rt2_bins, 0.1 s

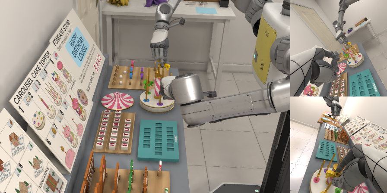R 507 -123 1082, -15 20 -97, 37 92 13, 4, tips 16 35 134, 17 63 136, 7 47 72, -11 45 63. L 489 300 1138, 9 -33 -94, -25 91 -34, 0, tips 27 -85 102, 31 -119 131, 5 -44 70, -10 -41 63. Base. Camera 559 1314 1768, 1 -86 -51, -100 -3 3

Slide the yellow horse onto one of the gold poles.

0 128 128 123 130 127 127 255 129 129 128 128 128 128 128 128 128 128 128 128 128 128 128 128 128 128 255 128 128 128 128 128 128 128 128 128 128 128 128 128 128 128
